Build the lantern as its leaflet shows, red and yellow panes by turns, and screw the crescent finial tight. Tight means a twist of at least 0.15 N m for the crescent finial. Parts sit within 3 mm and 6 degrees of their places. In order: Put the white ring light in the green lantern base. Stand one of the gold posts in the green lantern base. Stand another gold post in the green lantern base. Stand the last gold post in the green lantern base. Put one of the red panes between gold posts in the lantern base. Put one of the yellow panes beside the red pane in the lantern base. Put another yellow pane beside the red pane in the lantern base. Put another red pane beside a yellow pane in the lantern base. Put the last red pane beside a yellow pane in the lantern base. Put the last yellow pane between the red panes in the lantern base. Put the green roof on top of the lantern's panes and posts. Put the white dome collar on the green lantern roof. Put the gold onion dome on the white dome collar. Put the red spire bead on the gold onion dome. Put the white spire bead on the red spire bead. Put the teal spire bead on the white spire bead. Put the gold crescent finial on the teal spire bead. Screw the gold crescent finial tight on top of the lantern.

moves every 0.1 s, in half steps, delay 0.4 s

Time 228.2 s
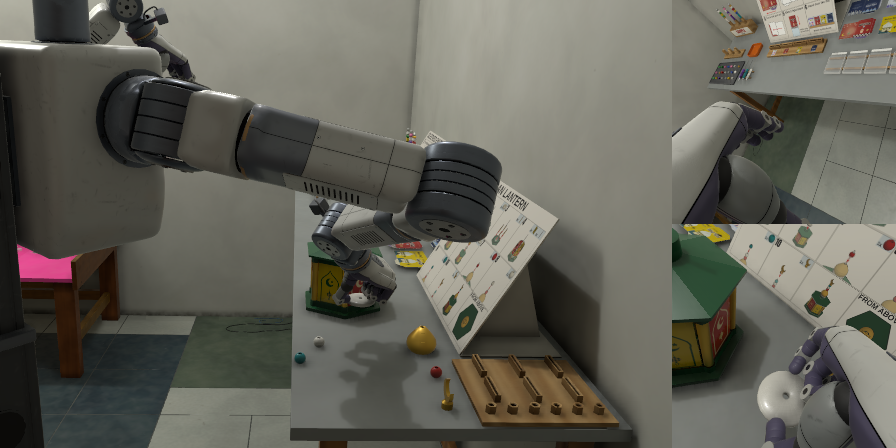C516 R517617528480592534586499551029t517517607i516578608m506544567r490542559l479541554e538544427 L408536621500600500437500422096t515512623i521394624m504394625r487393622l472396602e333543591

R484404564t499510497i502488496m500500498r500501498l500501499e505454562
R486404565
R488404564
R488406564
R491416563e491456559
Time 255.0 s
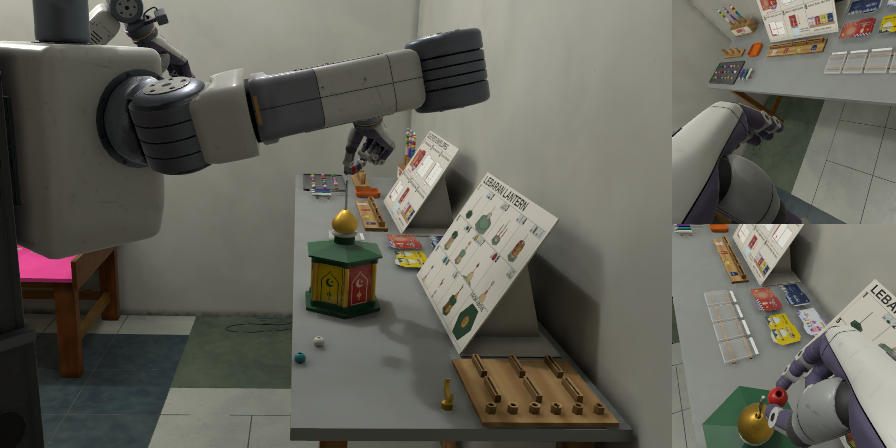C516 R513563566467591526563500578006t515533624i515563625m507545562r490543556l478542551e538511454 L408536621499600500437500422096t515512623i521394624m504394625r487393622l472396602e333543591

hold
hold
R498502499502500501500
R498504499503500504500
R496508498504500505500
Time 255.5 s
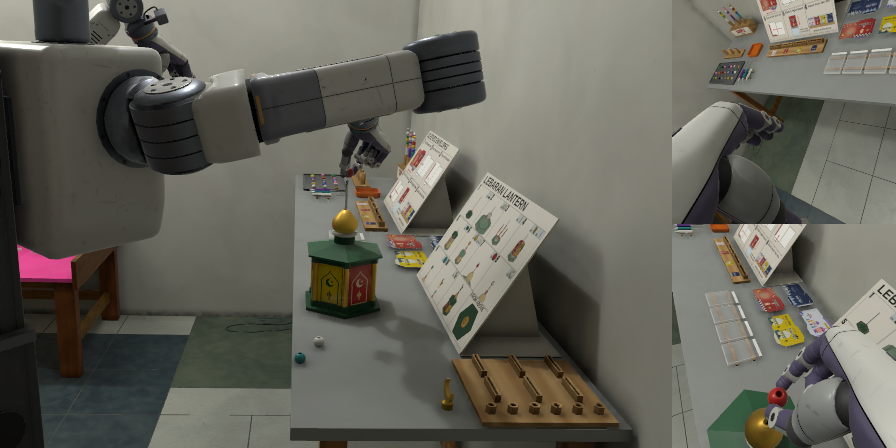C516 R511566569467591527563500578006t515533624i515563625m507545562r490543556l478542551e537512458 L408536621500600500437500422096t515512623i521394624m504394625r487393622l472396602e333543591

R498508499
R498510499
R500510500
R500510500
R500510500
R500508500
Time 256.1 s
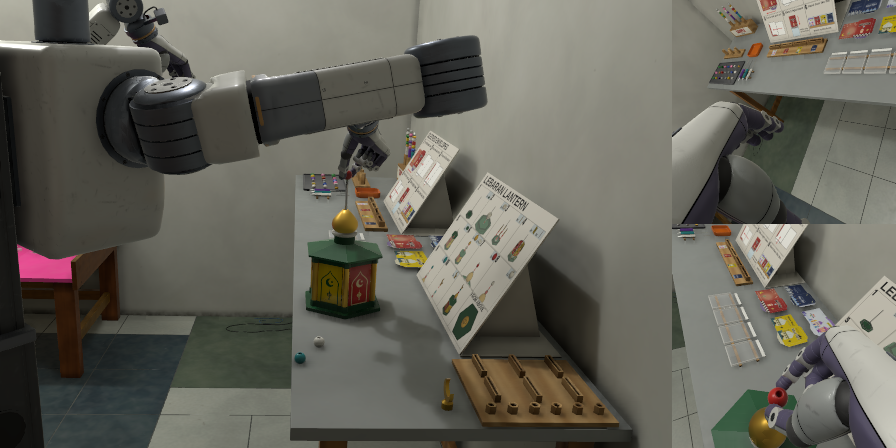C516 R511567569465589529563500578006t515533624i515563625m507545562r490543556l478542551e538513457 L408536621500600500437500422096t515512623i521394624m504394625r487393622l472396602e333543591

hold
hold
hold
R500516500
R500532500
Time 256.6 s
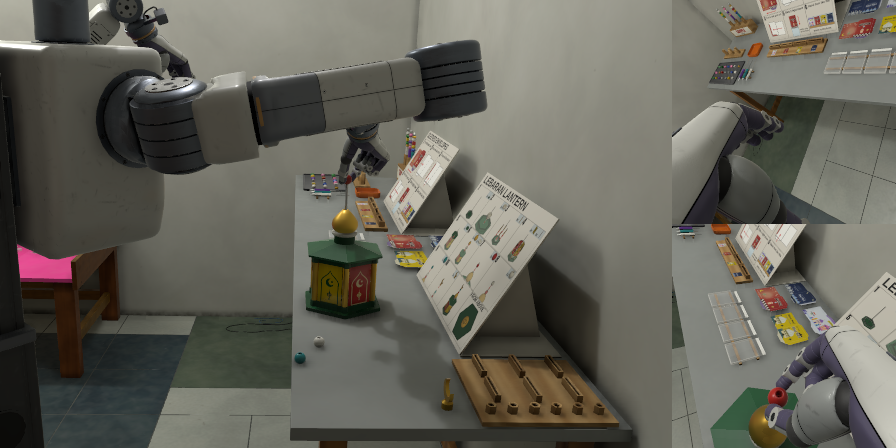C516 R511569569465589529563500578006t515533624i515563625m507545562r490543556l478542551e538515457 L408536621500600500437500422096t515512623i521394624m504394625r487393622l472396602e333543591

R500550500
R500554500501500503500e502524510
R500548500e502518505
R498532499
R498520499
